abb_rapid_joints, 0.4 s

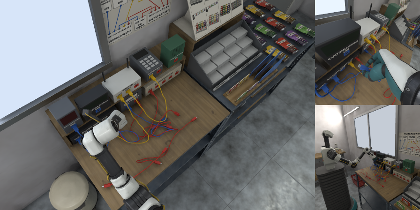R joints 47 -4 85 -31 -101 68, 615 -271 1009, 29 17 -94, 30 -95 -8, 5, tips 17 33 124, 16 60 125, 7 46 62, -10 43 56, -22 42 51. Torso joints 332. Base. Camera 162 -90 1967, 35 -37 -86, -67 -74 5
MoveAbsJ [47.1,-4.4,84.9,-30.7,-100.7,68.3], vmax, fine, tool0;
g_MoveTo 4.5;
Set_thumb [17.2,33.4,124.3];
Set_index [15.8,60.3,124.8];
Set_middle [7.0,45.6,62.0];
Set_ring [-10.3,42.8,55.6];
Set_little [-21.9,41.9,50.6];
Set_torso [331.9];
Set_base [0.0,0.0,0.0];

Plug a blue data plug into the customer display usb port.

MoveAbsJ [54.2,-6.8,66.1,-40.5,-96.3,85.8], vmax, fine, tool0;
g_MoveTo 0.0;
Set_thumb [17.8,46.0,120.4];
Set_index [17.6,48.4,120.9];
Set_middle [6.9,45.2,62.4];
Set_ring [-10.4,43.0,55.3];
Set_little [-21.2,41.1,51.2];
Set_base [0.2,0.1,0.0];
